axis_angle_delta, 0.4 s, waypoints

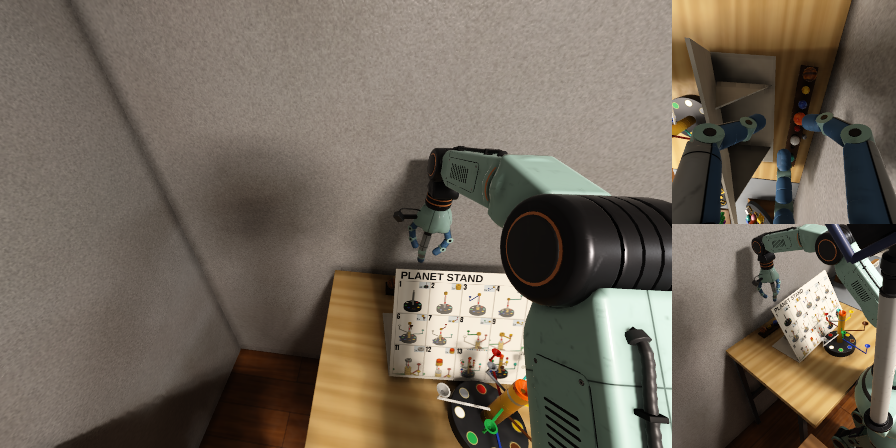R 580 38 258, -3 0 -100, 92 -39 -3, 48, tips 0 -32 146, 27 16 146, -28 16 146. Base. Camera 58 221 733, 79 10 -61, 12 -99 0

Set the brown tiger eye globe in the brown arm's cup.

position: 4.9 4.4 -12.8; rotation: 0.03 -0.04 1.00 27.2; gripper: 4.8; thumb: 0.0 0.0 0.0; index: 0.0 0.0 0.0; middle: 0.0 0.0 0.0
